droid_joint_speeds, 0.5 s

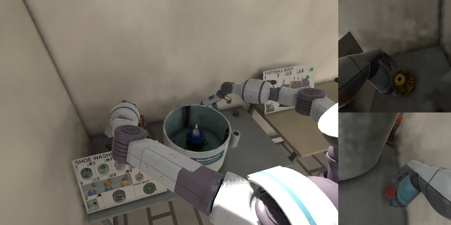R joints 102 24 -93 59 109 -46 -45, 902 -46 77, 1 -1 -100, 39 92 0, 55, tips 21 20 153, 33 95 155, 9 96 154. L joints 113 43 -116 51 76 -89 130, 816 617 93, -1 0 -100, 45 -89 -1, 62, tips 22 -16 154, 34 -99 155, 9 -99 155. Torso joints 445. Base. Camera -14 474 1021, 72 -18 -67, -27 -96 -3

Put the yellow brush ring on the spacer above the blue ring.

[0.00, 0.00, 0.00, 0.00, 0.00, 0.00, 0.00, 0.54, 0.000, 0.000, 0.000, 0.000, 0.000, 0.000, 0.000, 0.000, 0.000, -0.10, -0.02, 0.03, -0.07, -0.02, 0.07, 0.00, 0.51, 0.000, -0.005, 0.000, 0.000, 0.002, 0.000, 0.000, 0.003, 0.000, 0.000, 0.000, 0.000, 0.000]
